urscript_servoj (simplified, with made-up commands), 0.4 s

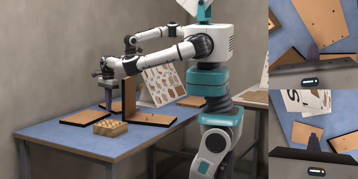R joints 98 30 -105 85 98 -80 -6, 519 -155 148, 0 -1 -100, -86 51 -1, 0. L joints 71 11 -77 60 70 -88 -73, 561 75 54, 0 1 -100, 86 -50 0, 0. Torso joints 379. Base. Camera -289 1996 605, 34 -92 -21, -94 -34 0
right: servoj([1.7175, 0.5221, -1.8407, 1.4879, 1.7086, -1.3892, -0.1047])
right: rq_move(255)
left: servoj([1.2461, 0.1915, -1.3523, 1.0451, 1.2150, -1.5425, -1.2761])
left: rq_move(255)
set_torso([0.379])
set_base([0.000, 0.000, 0.0000])

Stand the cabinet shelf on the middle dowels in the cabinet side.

right: servoj([1.5889, 0.4510, -1.9084, 1.6166, 1.5680, -1.2397, 0.1259])
left: servoj([1.2434, 0.1912, -1.3534, 1.0436, 1.2131, -1.5383, -1.2767])
set_torso([0.381])
set_base([0.000, 0.000, 0.0001])
